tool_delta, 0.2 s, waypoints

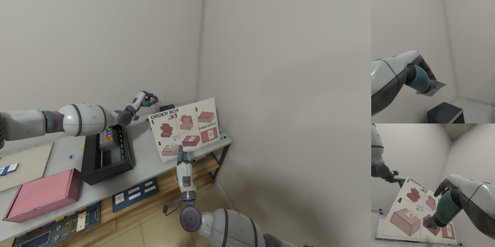R -26 564 331, -14 35 93, 6 -93 36, 53, tips 21 7 153, 21 108 155, 9 54 93. L -207 482 717, 65 48 59, 0 78 -63, 0, tips 21 -50 153, 25 -66 154, 9 -55 80. Base. Head 0 45. Camera 700, 0 70 71, 100 0 0

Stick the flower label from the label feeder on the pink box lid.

R500500500500500500499t500500500i501500500m500500500 L486492459500501500500t502491497i501509497m500500499 B500500500
